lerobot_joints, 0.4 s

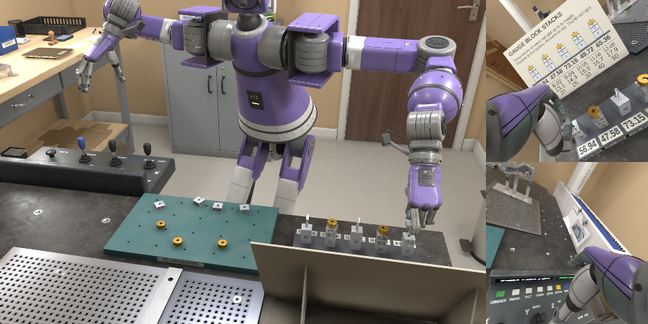R joints 117 97 -63 143 80 -90 62, 350 -332 272, 0 0 -100, 95 -30 0, 96, tips 15 -12 123, 21 106 124, 4 106 125, -13 107 122. L joints 107 108 -97 105 73 -41 26, 372 564 96, -1 0 -100, -94 -34 0, 10, tips 17 -29 106, 18 -64 108, 6 -45 63, -10 -42 56. Torso joints 444. Camera 1225 640 695, -76 -44 -48, -50 87 -1
{"right_j1.pos": 116.6, "right_j2.pos": 96.9, "right_j3.pos": -63.4, "right_j4.pos": 143.0, "right_j5.pos": 79.7, "right_j6.pos": -90.3, "right_j7.pos": 61.6, "right_grip.pos": 100, "right_thumb_x.pos": 15.0, "right_thumb_y.pos": -12.0, "right_thumb_z.pos": 123.1, "right_index_x.pos": 21.1, "right_index_y.pos": 105.6, "right_index_z.pos": 124.2, "right_middle_x.pos": 4.0, "right_middle_y.pos": 106.3, "right_middle_z.pos": 125.3, "right_ring_x.pos": -12.5, "right_ring_y.pos": 106.7, "right_ring_z.pos": 121.6, "left_j1.pos": 107.3, "left_j2.pos": 107.8, "left_j3.pos": -97.4, "left_j4.pos": 104.8, "left_j5.pos": 72.9, "left_j6.pos": -41.2, "left_j7.pos": 25.6, "left_grip.pos": 10, "left_thumb_x.pos": 17.4, "left_thumb_y.pos": -29.3, "left_thumb_z.pos": 106.2, "left_index_x.pos": 17.8, "left_index_y.pos": -64.3, "left_index_z.pos": 108.0, "left_middle_x.pos": 6.2, "left_middle_y.pos": -44.5, "left_middle_z.pos": 63.1, "left_ring_x.pos": -9.8, "left_ring_y.pos": -42.4, "left_ring_z.pos": 56.2, "t1.pos": 444.2}

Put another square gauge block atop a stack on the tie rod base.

{"right_j1.pos": 116.6, "right_j2.pos": 96.9, "right_j3.pos": -63.4, "right_j4.pos": 143.0, "right_j5.pos": 79.7, "right_j6.pos": -90.3, "right_j7.pos": 61.6, "right_grip.pos": 100, "right_thumb_x.pos": 14.9, "right_thumb_y.pos": -12.0, "right_thumb_z.pos": 123.1, "right_index_x.pos": 21.1, "right_index_y.pos": 105.6, "right_index_z.pos": 124.3, "right_middle_x.pos": 3.9, "right_middle_y.pos": 106.3, "right_middle_z.pos": 125.3, "right_ring_x.pos": -12.6, "right_ring_y.pos": 106.7, "right_ring_z.pos": 121.6, "left_j1.pos": 107.0, "left_j2.pos": 107.5, "left_j3.pos": -98.2, "left_j4.pos": 104.7, "left_j5.pos": 72.3, "left_j6.pos": -40.2, "left_j7.pos": 26.8, "left_grip.pos": 0, "left_thumb_x.pos": 17.5, "left_thumb_y.pos": -33.2, "left_thumb_z.pos": 104.0, "left_index_x.pos": 18.9, "left_index_y.pos": -58.2, "left_index_z.pos": 104.9, "left_middle_x.pos": 6.3, "left_middle_y.pos": -44.6, "left_middle_z.pos": 63.1, "left_ring_x.pos": -9.8, "left_ring_y.pos": -42.1, "left_ring_z.pos": 56.4, "t1.pos": 444.2}
